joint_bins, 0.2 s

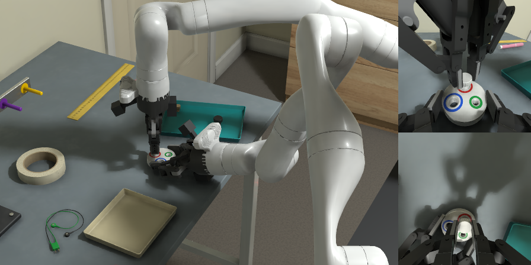R joints 25 66 -25 33 23 83 -4, 653 27 856, 0 1 -100, 56 -83 0, 23. L joints 58 59 14 113 -50 -54 -2, 621 28 821, 93 -1 -37, -1 -100 0, 69. Camera -96 1053 1813, 42 -69 -59, -85 -52 0

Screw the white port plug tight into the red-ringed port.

130 127 135 129 122 127 88 39 128 128 128 128 128 128 128 180
